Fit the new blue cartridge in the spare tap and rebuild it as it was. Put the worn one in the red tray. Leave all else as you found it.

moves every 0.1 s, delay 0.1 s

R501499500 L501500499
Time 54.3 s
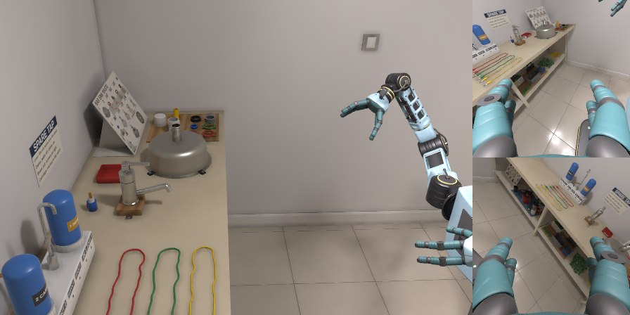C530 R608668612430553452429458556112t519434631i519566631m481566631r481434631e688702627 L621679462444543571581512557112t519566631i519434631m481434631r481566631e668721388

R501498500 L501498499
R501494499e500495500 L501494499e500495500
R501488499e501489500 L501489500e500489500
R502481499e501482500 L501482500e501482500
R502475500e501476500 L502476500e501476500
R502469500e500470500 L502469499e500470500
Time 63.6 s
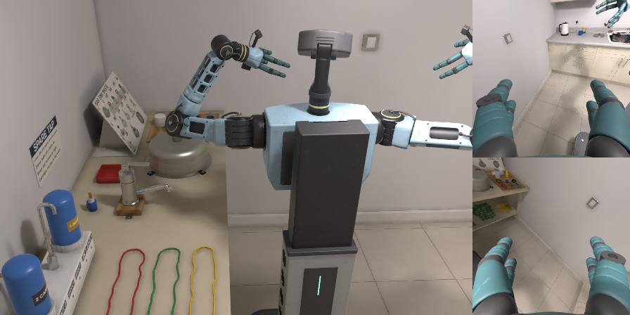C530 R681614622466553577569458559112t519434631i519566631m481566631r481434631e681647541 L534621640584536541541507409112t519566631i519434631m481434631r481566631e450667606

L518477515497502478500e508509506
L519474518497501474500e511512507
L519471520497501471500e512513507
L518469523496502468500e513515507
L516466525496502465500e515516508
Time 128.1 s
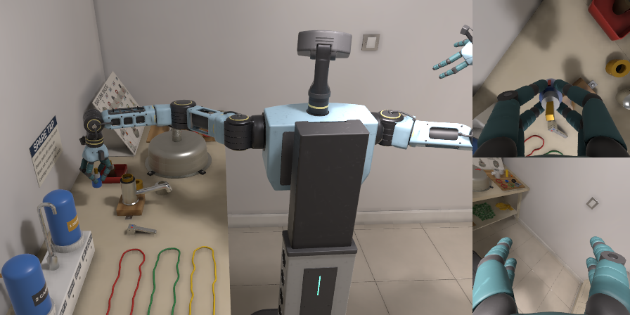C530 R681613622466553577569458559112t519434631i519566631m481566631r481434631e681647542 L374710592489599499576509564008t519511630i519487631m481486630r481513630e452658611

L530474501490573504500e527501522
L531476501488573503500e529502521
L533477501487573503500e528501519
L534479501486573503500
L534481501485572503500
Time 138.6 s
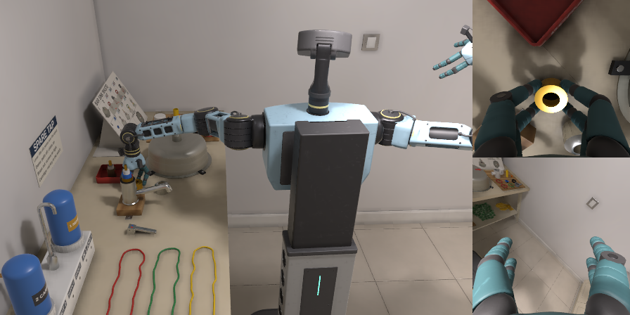C530 R681613622466553577569458559112t519434631i519566631m481566631r481434631e681647542 L398741628500600500567500574025t519520630i519479631m481479631r481521630e473670622

L500452495500468500500
L501440490500451500500
L501434485500440500500
L501433478500433500500
L501434473500429500500e500467503
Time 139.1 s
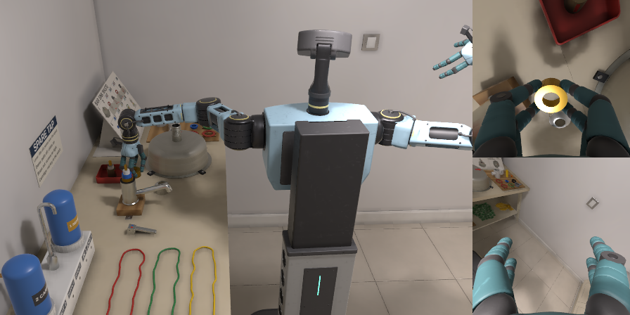C530 R681613622466553577569458559112t519434631i519566631m481566631r481434631e681647542 L398723626500600500530500595025t519520630i519479631m481479631r481521630e474661625

L501436468500428500500
L502438464500427499500
L502442458500427499500
L503447453500427499500
L503458447500428500500e487484493
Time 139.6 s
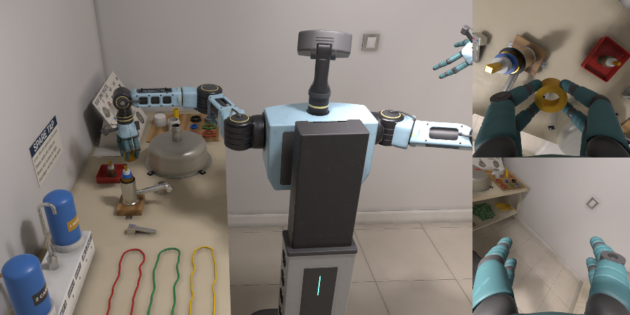C530 R681613622466553577569458559112t519434631i519566631m481566631r481434631e681648542 L399698614500600500439500579025t519520630i519479631m481479631r481521630e474649625

L503472444500429500500e485490492
L502497452500434499500e488500494
L502519465500443499500e490510496
L501532481499461499500e496514499
L500534491499478500500
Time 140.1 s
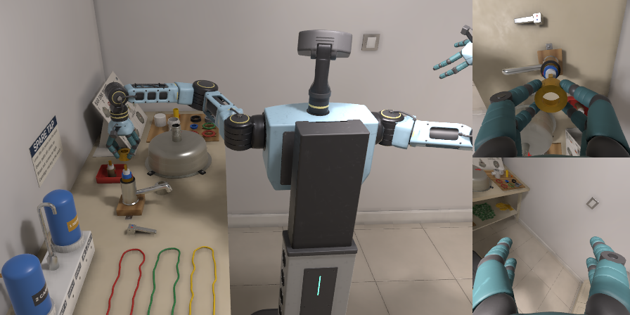C530 R681613622466553577569458559112t519434631i519566631m481566631r481434631e681647542 L400690595500600501400500499025t519520630i519479631m481479631r481521630e469646623

L500524497
hold
hold
hold
hold
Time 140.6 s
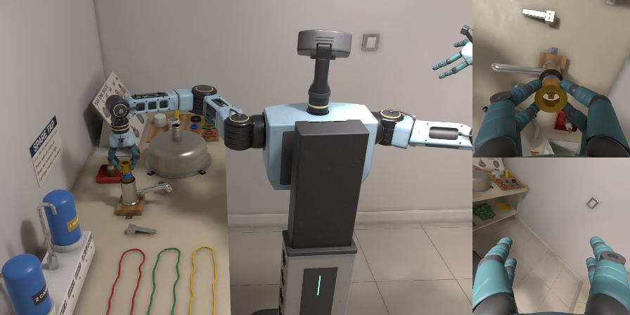C530 R681613622466553577569458559112t519434631i519566631m481566631r481434631e681647542 L400699593500600500402500480025t519520630i519479631m481479631r481521630e469650623

L500500499
L500502499
L500504499
L500506499
L500506499
L500507499
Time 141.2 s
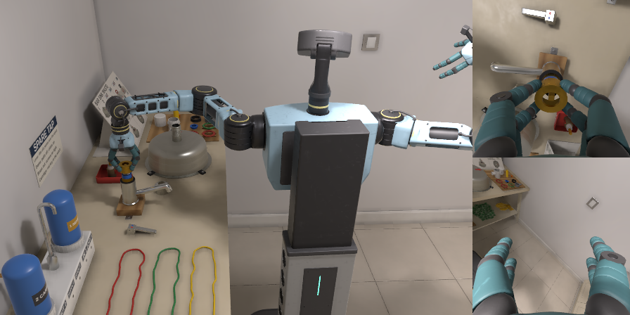C530 R681613622466553577569458559112t519434631i519566631m481566631r481434631e681647542 L400700593500600500402500480025t519520630i519479631m481479631r481521630e469651623

L500506499
L500506499
L500506499500501500500
L500507499500506500500
L500507499500513499500t499483493i501530485m501530485r501470486
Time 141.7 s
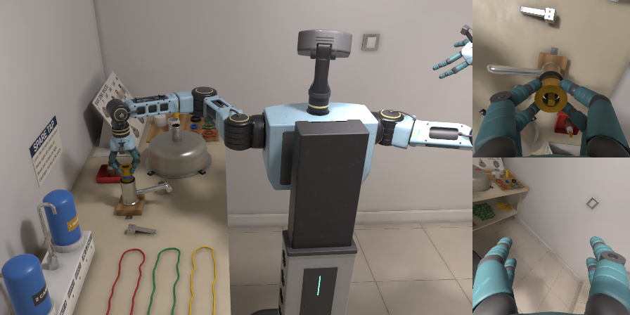C530 R681613622466553577569458559112t519434631i519566631m481566631r481434631e681647542 L400703593500600500402500480025t519520630i519479631m481479631r481521630e470652623

L500505499500524499500i501530485m501530485r501470486
L500503498500534500500i501530485m501530485r501470486
L500502498501541500500i501530486m501530486r501470486
L501502499501544500500i501530486m501530486r501470486
L501502500500545500500i501530486m501530486r501470486
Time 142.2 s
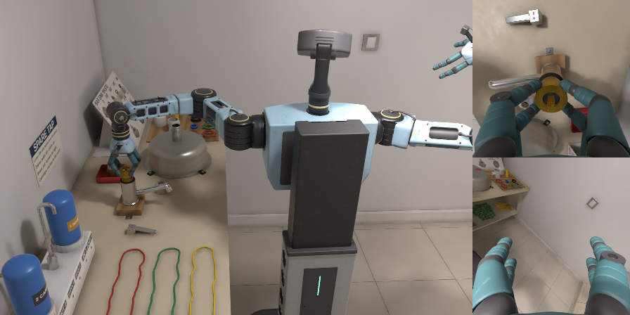C530 R681613622466553577569458559112t519434631i519566631m481566631r481434631e681647542 L400705593500600500401500512025t519520630i519479630m481479631r481521630e469653623

L501502500500545500500i502530486m502530486r502470486
L500501500500546500500i502530486m502530486r502470486e502499501
L499501500500546500500i502530486m502530486r502470486
L499501499500546500500i502530486m502530486r502470486
L499502498500546500500t499483494i502530486m502530486r502470486
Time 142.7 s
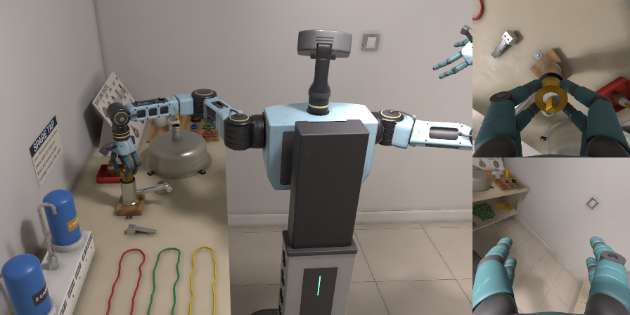C530 R681613622466553577569458559112t519434631i519566631m481566631r481434631e681647542 L400706593500600500426500567025t519520630i519479630m481479631r481521630e470654623

L500502497500546500500i502530486m502530486r502470486
L500502497501546500500i502530486m502530486r502470486
L501502498501546500500i502530486m502530486r502470486
L501501499501545500500i502530486m502530486r502470486e502500501
L501501500500546500500i502530486m502530486r502470486
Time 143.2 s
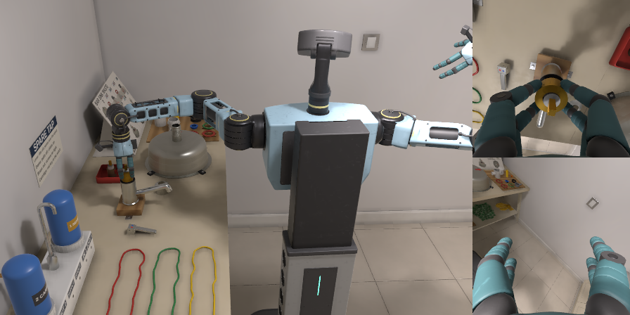C530 R681613622466553577569458559112t519434631i519566631m481566631r481434631e681647541 L400707593500600500480500598025t519520630i519479630m481479631r481521630e469654623

L501501500500546500500i502530486m502530486r502470486
L500502500500546500500i502530486m502530486r502470486
L500502499500547500500i502530486m502530486r502470486
L500501499500556500500i502530486m502530486r502470486e500500500
L500500499500565500500i502530486m502530486r502470486
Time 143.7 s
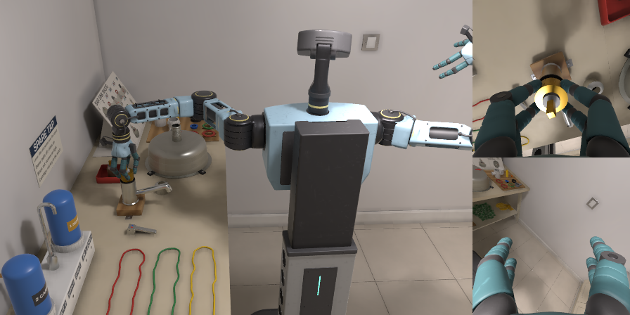C530 R681613622466553577569458559112t519434631i519566631m481566631r481434631e681647542 L400708593500600500541500591025t519520630i519479630m481479631r481521630e470655623

L500500499500573500500i502530486m502530486r502470486
L500500499500577500500i502530486m502530486r502470486
L500500499500578500500i502530486m502530486r502470486e500501500
L500500499500579499500i502530486m502530486r502470486
L500500499500579499500i502530486m502530486r502470486
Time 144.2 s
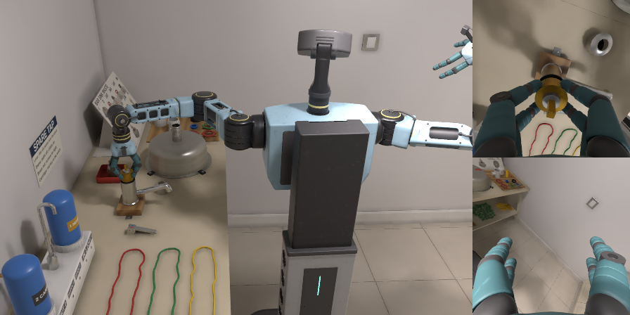C530 R681613622466553577569458559112t519434631i519566631m481566631r481434631e681647541 L400708593500600500598501520025t519520630i519479630m481479631r481521630e470656623

L500500499500579499500i502530486m502530486r502470486
L500500499500579500500i502530486m502530486r502470486
L500500499500579500500i502530486m502530486r502470486e500501500
L500500499500579500500i502530486m502530486r502470486
L500500499500579500500i503530486m503530486r503470486
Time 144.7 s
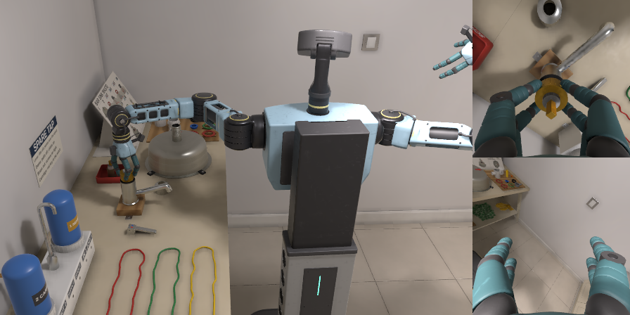C530 R681613622466553577569458559112t519434631i519566631m481566631r481434631e681647542 L400708593500600500565500424025t519520630i519479630m481479631r481521630e470657623

L500500499500579499500i503530486m503530486r503470486
L500500499500579500500i503530486m503530486r503470486
L500500499500579500500i503530486m503530486r503470486e501504500
L500500499500575500500i503530486m503529486r503470486
L500500499500555500500i503530486m503529486r503470486
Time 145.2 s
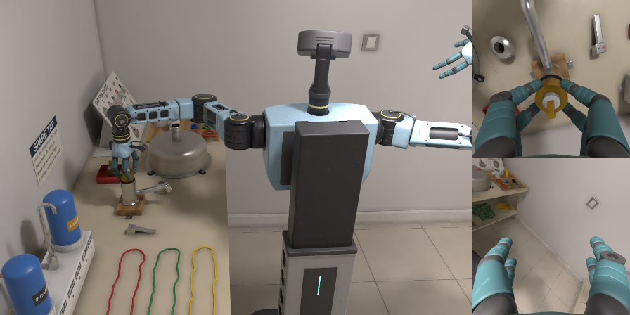C530 R681613622466553577569458559112t519434631i519566631m481566631r481434631e681647542 L400708593500600500465500406025t519520630i519479630m481479631r481521630e469658623

L500500499500532500500i503530486m503529486r503470486
L500500499500514500500i503530486m503529486r503470486
Li503530486m503530486r503470486
Lt498483494i503530486m503529486r503470486
Li503530486m503529486r503470486
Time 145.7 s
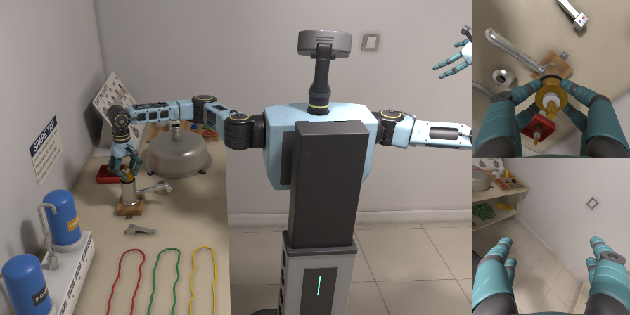C530 R681613622466553577569458559112t519434631i519566631m481566631r481434631e681647542 L400708593500600500425500434025t519520630i519479630m481479631r481521630e469659623

Lt499487495i502523490m502523490r502477490
L500500499500498500500t500495499i501508498m501508498r501492498
L500500499500494500500t500501500i500499500m500499500r500501500
L500500499500489500500t500503500i500497500m500497500r500503500
L500500499500481500500t500505500i500495500m500495500r500504500
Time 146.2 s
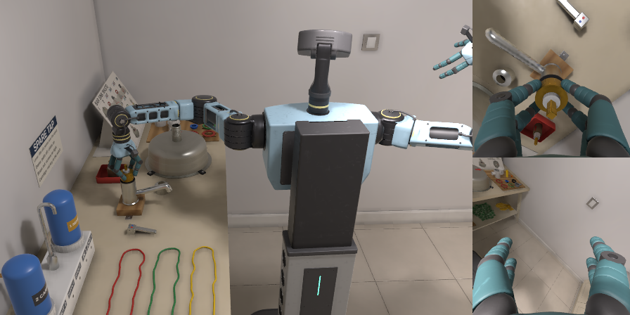C530 R681613622466553577569458559112t519434631i519566631m481566631r481434631e681647541 L400708593500600500426500433028t519522630i519478631m481478631r481523631e469659623

L500500499500463500500t500507500i500493500m500492500r500507500
L500500499500444500500t499507501i500493500m500493500r500507500
L500500499500429500500t499504501i500496500m500496500r500504500e501495501
L500500499500423500500
L500500499500420500500
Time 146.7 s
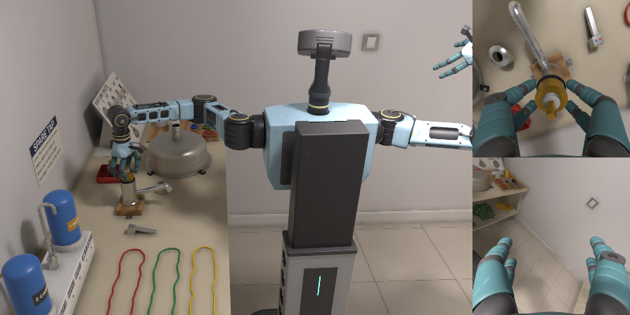C530 R681613622466553577569458559112t519434631i519566631m481566631r481434631e681647542 L400708593500600500470500405044t519530631i519470631m481470631r481530631e470658623

L500499499500420500500
L499499499500419500500
L499500499500419500500e499494500
L499500498500419500500
L500500499500419500500
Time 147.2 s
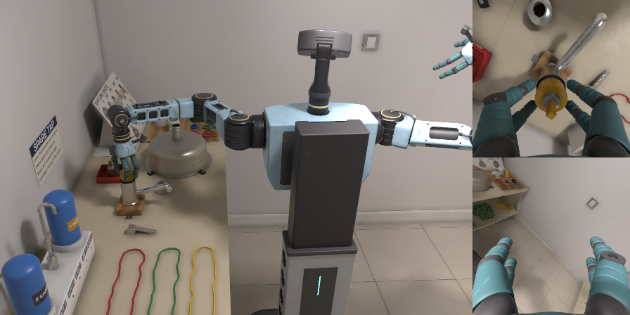C530 R681613622466553577569458559112t519434631i519566631m481566631r481434631e681647542 L400708593500600500570500429044t518530631i519470631m481470631r481530631e469657623

L500500499500419500500
L500500499500419500500
L500500499500419501500
L500499499500419501500
L500499499500419501500e501494501
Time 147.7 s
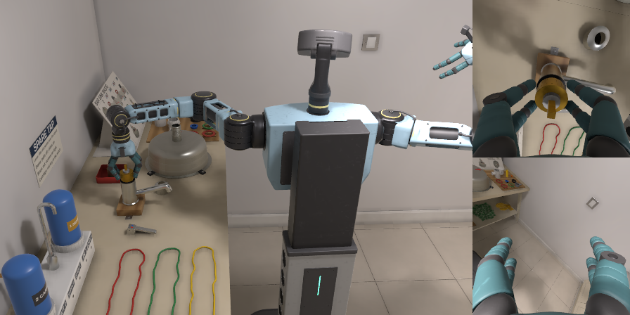C530 R681613622466553577569458559112t519434631i519566631m481566631r481434631e681647541 L400708593500600500595500530044t518530631i519470631m481470631r481530631e469656623

L500499499500419500500
L500500499500419500500
L500500499500420500500
L500500499500420500500
L500500499500419500500
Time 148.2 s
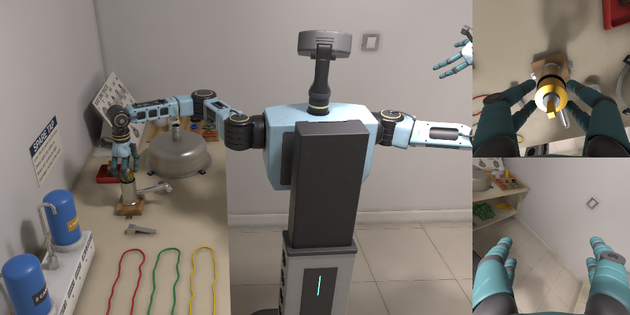C530 R681613622466553577569458559112t519434631i519566631m481566631r481434631e681648542 L400708593500600500517500599044t518530631i519470631m481470631r481530631e469654623

L500499499500419500500
L500499499500419500500
L500499499500419500500e502496501
L500500499500419500500
L500500499500419500500
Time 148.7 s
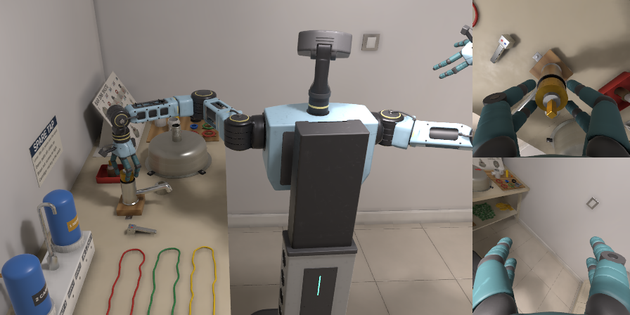C530 R681613622466553577569458559112t519434631i519566631m481566631r481434631e681648542 L400708593500600500420500561044t518530631i519470631m481470631r481530631e469654623

L500500499500423500500
L500500499500444500500
L500500499500467500500
hold
hold
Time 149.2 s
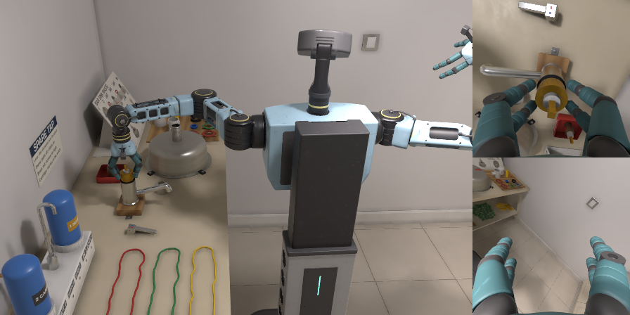C530 R681613622466553577569458559112t519434631i519566631m481566631r481434631e681647542 L400708593500600500403500475044t518530631i519470631m481470631r481530631e470654623

hold
hold
L499500499500503500500t500494500i500505500m500506500r500495500
L499500499500507500500t500488500i500511500m500512500r500489500
L499500499500516500500i500512500r500488500
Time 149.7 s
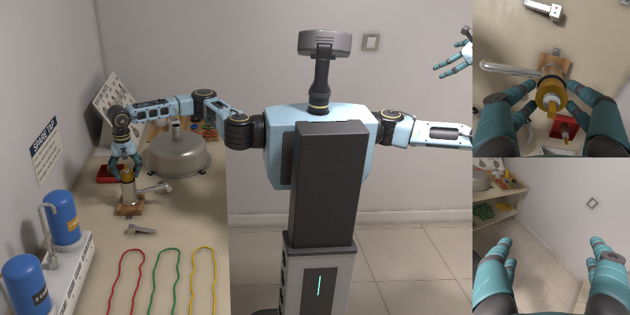C530 R681613622466553577569458559112t519434631i519566631m481566631r481434631e681647542 L400708593500600500404500472043t518529631i519470631m481471631r481530631e470654623

L500499499500527500500t500497499i500505499m500505499r500495499
L500500499500544500500t500491496i500514495m500516494r500486495e500499500
L500500499500559500500t500483492i500525489m500527488r500475489
L500499499500570500500t500480492i500529487m500531486r500471487
L500499499500574500500
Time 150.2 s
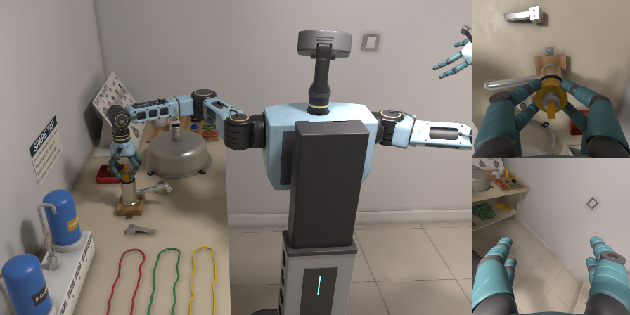C530 R681613622466553577569458559112t519434631i519566631m481566631r481434631e681647541 L400708593500600500401500513027t519521630i519479630m481478631r481522630e469654623

L500499499500576500500t499483493i500527488e499498500
L500499499500576500500
L500499499500577500500
L500499499500577500500
L500499499500577500500
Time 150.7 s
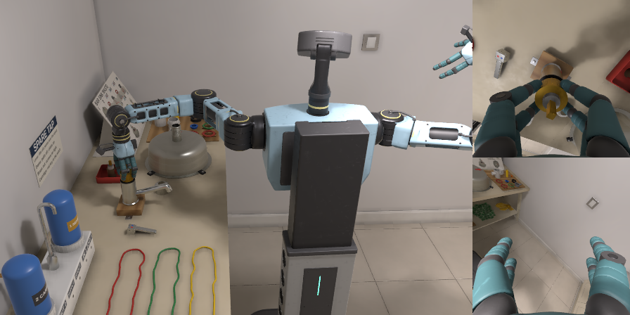C530 R681613622466553577569458559112t519434631i519566631m481566631r481434631e681648542 L400708593500600500459500591025t519520630i519479630m481478630r481521630e469654623

L500499499501577500500
L500499499501577500500
L500499499501577500500
L500499499501577500500e500498500
L500499499500576500500
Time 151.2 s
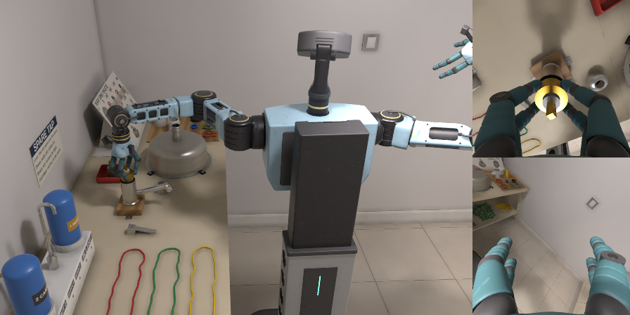C530 R681613622466553577569458559112t519434631i519566631m481566631r481434631e681648542 L400708593500600500558500582025t519520630i519479630m481478630r481521630e469655623

L500499499500576500500
L500499499500576500500
L500499499501577500500
L500499499500577500500
L500499499500577500500
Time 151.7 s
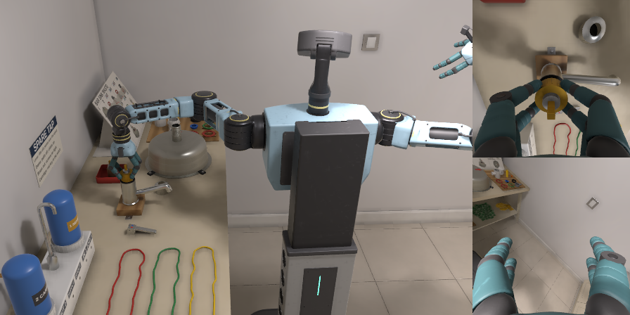C530 R681613622466553577569458559112t519434631i519566631m481566631r481434631e681648542 L400708593500600500600500492025t519520630i519479630m481479630r481521630e470656623

L500499499500577500500e498501499
L500499499500577499500
L500499499500577499500
L500499499500577499500
L500499499500577500500
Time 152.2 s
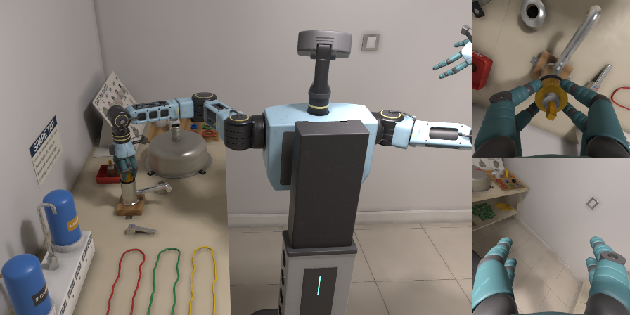C530 R681613622466553577569458559112t519434631i519566631m481566631r481434631e681648542 L400708593500600500544500410025t519520630i519479630m481479630r481521630e470657623

L500499499500577500500e500501500
L500499499500573500500
L500499499500553500500
L500499499500531500500
hold
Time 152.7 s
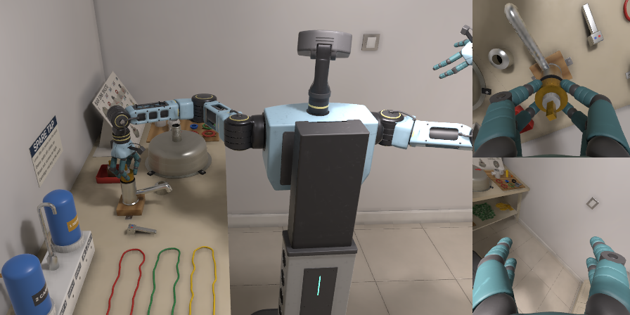C530 R681613622466553577569458559112t519434631i519566631m481566631r481434631e681648542 L400708593500600500450500414025t519520630i519479630m481479630r481521630e469658623

Lt499483494i501527488m501529486r501472488
Li501527488m501529486r501472488
Li501527487m501529486r501472487
Lt499487496i501521492m501523491r501479492
L500498499500498500500t500496499i500507498m500508498r500492498
L500499499500494500500t500501500i500499500m500499500r500501500
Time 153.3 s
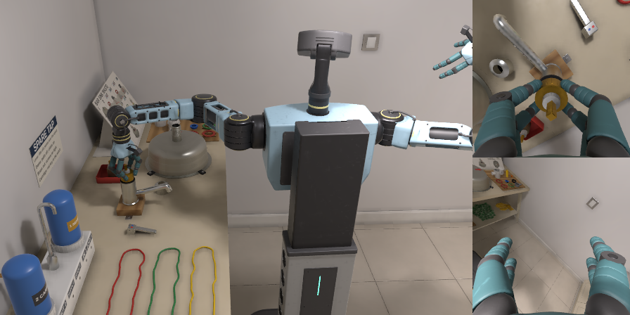C530 R681613622466553577569458559112t519434631i519566631m481566631r481434631e681648542 L400708593500600500440500420026t519521630i519479630m481478630r481522630e470658623

L500499499500489500500t500503500i500497500m500497500r500503500
L500499499500481500500t500504500i500495500m500495500r500505500
L500499499500464500500t499507500i500493500m500494500r500506500
L500499499500446500500t499507500i500493500m500494500r500507500
L499500499500432500500t499504500i500496500m500497500r500504500
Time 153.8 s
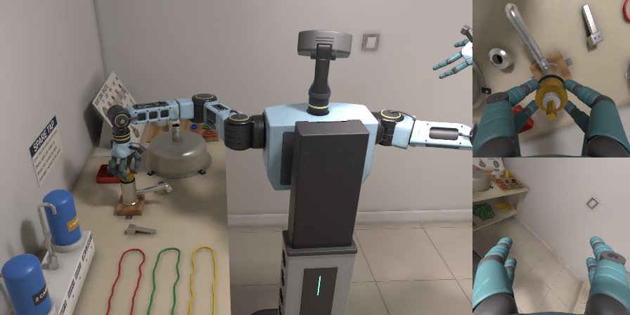C530 R681613622466553577569458559112t519434631i519566631m481566631r481434631e681648542 L400708593500600500463500407038t519527630i519473630m481472631r481528631e470658623

L499500499500425500500t500501501i500498501r500501501
L499500499500423500500t500500501e499494500
L500500499500422500500
L500500499500422500500
L500500499500422500500
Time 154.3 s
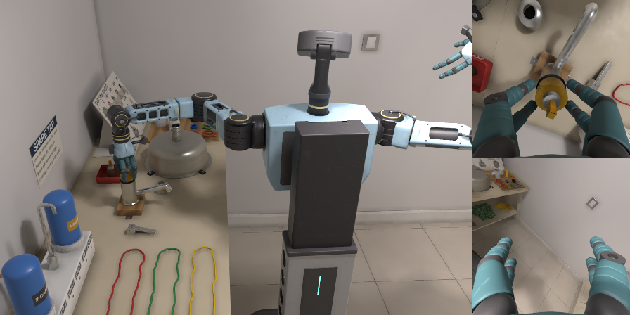C530 R681613622466553577569458559112t519434631i519566631m481566631r481434631e681648542 L400708593500600500558500419044t519530631i519470631m481470631r481530631e469657623

L500500499500422500500
L500500499500422500500
L500500499500422500500
L500500499500422500500e500496500
L500500499500422501500
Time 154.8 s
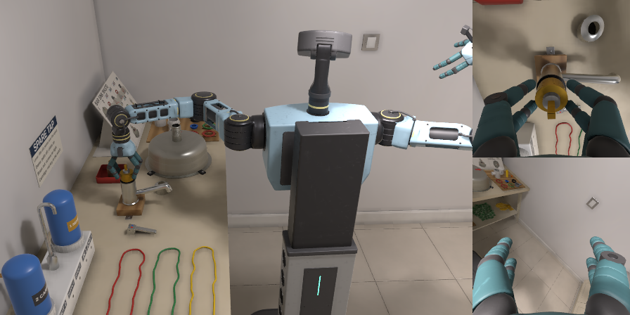C530 R681613622466553577569458559112t519434631i519566631m481566631r481434631e681648542 L400708593501600500599500511044t519530631i519470631m481470631r481530631e469656623

L500500499500422501500
L500500499500422501500
L500499499500422500500
L500499499500422500500
L500499499500422500500
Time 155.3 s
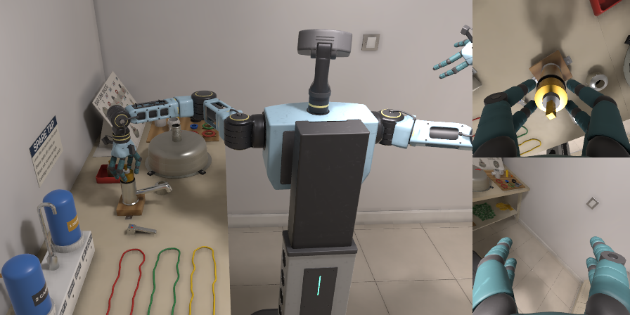C530 R681613622466553577569458559112t519434631i519566631m481566631r481434631e681647541 L400708593500600500549500587044t519530631i519470631m481470631r481530631e469655623

L500500499500422500500e499495500
L500500499500422500500
L500500499500423500500
L500499499500423500500
L500500499500422500500
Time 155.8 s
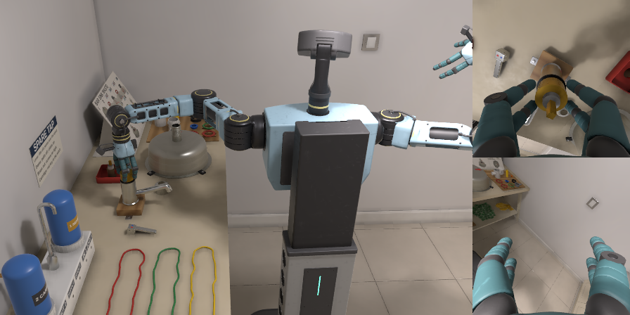C530 R681613622466553577569458559112t519434631i519566631m481566631r481434631e681648542 L400708593500600500440500580044t519530631i519470631m481470631r481530631e469654623

L500500499500422500500
L500500499500422500500
L500500499500426500500e500498500
L500500499500446500500
L499500499500468500500
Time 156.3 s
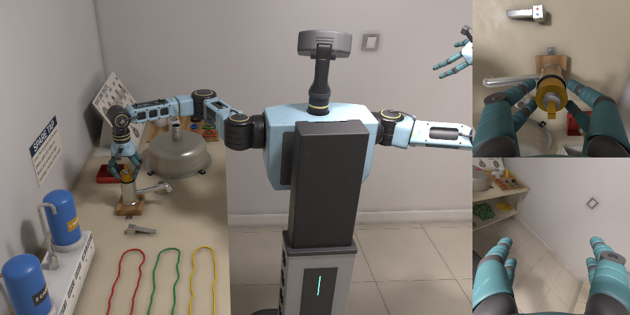C530 R681613622466553577569458559112t519434631i519566631m481566631r481434631e681647542 L400708593500600500400500499044t519530631i519470631m481470631r481530631e470654623

hold
hold
hold
hold
L500500499500503500500t500494500i500506500m500506501r500493500
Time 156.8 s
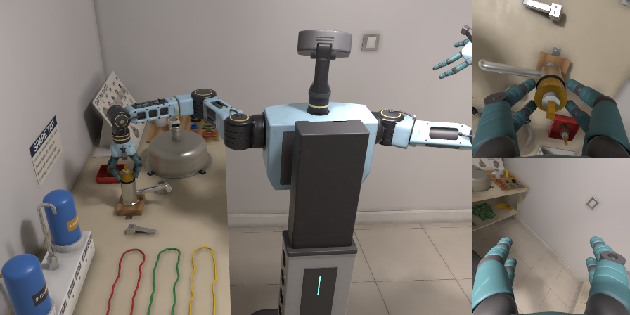C530 R681613622466553577569458559112t519434631i519566631m481566631r481434631e681647541 L400708593500600500404500471044t519530631i519470631m481470631r481530631e469654623

L501500499500507500500t500497499i500504499m500503500r500496499
L501500499500516500500t500491498i500514497m500514497r500486496
L500499499500527500500t500495500i500505500m500505500r500494500
L500499499500544500500i500504501m500501501r500501501
L500499499500559500500t500496499i500507498m500508498r500492498e500500500
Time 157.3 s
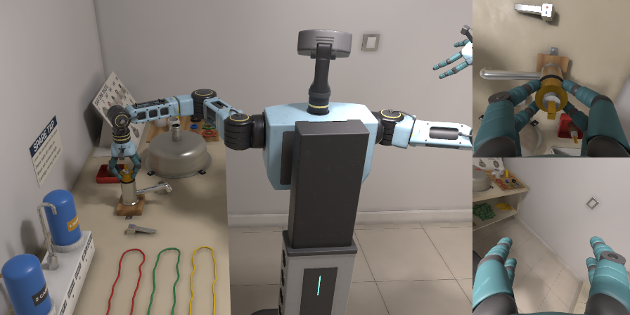C530 R681613622466553577569458559112t519434631i519566631m481566631r481434631e681647541 L400708593500600500401500490031t519523631i519477631m481476631r481523631e470654623

L500500499500570500500t500488496i500521492m500522492r500479492
L500500499500574500500t500481492i500530486m500532485r500467485
L500500500500576500500e499498500
L500499499500577500500
L500499499500577500500t499484494r500470486
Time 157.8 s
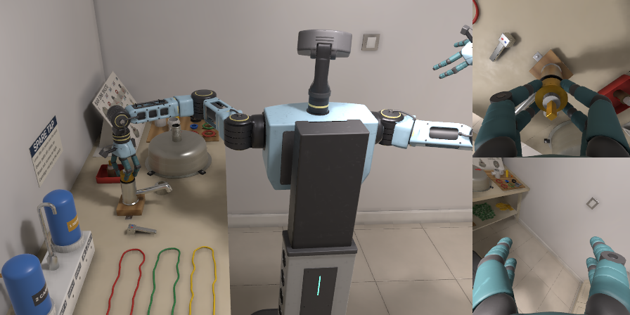C530 R681613622466553577569458559112t519434631i519566631m481566631r481434631e681647541 L400708593500600500432500574025t520520629i519479630m481478630r481521630e470654623

L500499499500577500500
L500499499500577500500
L500499499500577500500
L500499499500577500500
L500499499501576500500
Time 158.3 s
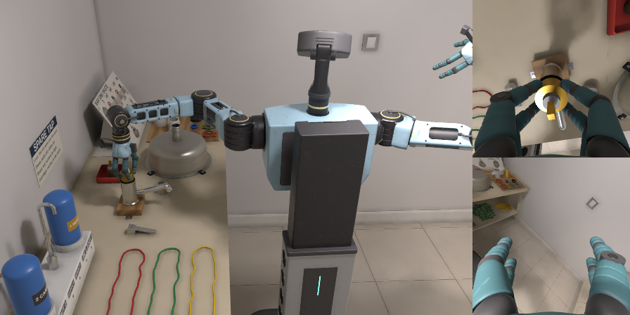C530 R681613622466553577569458559112t519434631i519566631m481566631r481434631e681648542 L400708593500600500530500596025t520520629i519480630m481478630r481522630e469655623

L500499499501576500500e500498500
L500499499501576500500
L501499499500577500500
L501499499500577500500
L500499499500577500500
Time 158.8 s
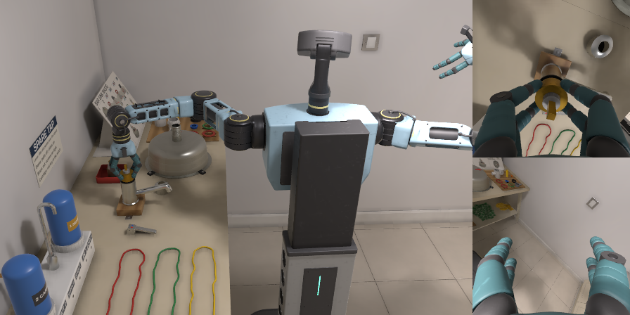C530 R681613622466553577569458559112t519434631i519566631m481566631r481434631e681648542 L400708593500600500597500523025t520520629i519480630m481478630r481522630e469655623

L500499499500577500500
L500499499500577500500
L500499499500577500500e500501500
L500499499500577499500
L500499499500577499500
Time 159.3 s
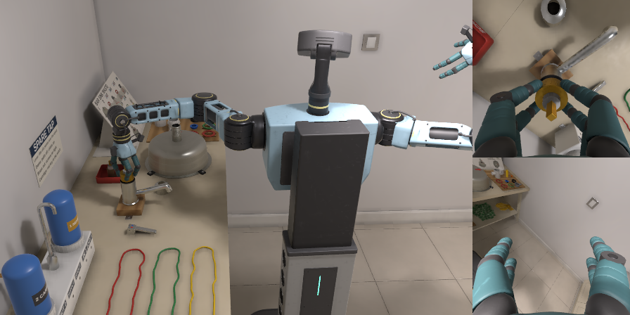C530 R681613622466553577569458559112t519434631i519566631m481566631r481434631e681648542 L400708593500600500569500428025t520520629i519480630m481479630r481522630e470657623

L500499499500577499500
L500499499500576500500
L500499498500576500500e500501500
L500499499500573500500
L500499499500554500500
